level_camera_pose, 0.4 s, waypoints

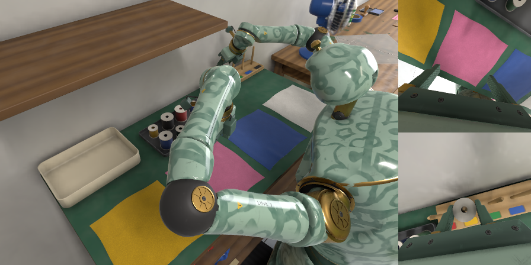R 104 579 1040, -34 84 42, 77 -1 64, 47. L 45 530 494, 0 100 0, 53 0 85, 110. Base. Camera 1480, 0 69 72, 100 0 0
R526645510466584542577499564047 L511633373500600500553500585110 B500500500

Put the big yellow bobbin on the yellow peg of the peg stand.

R526648510466584542577499564043
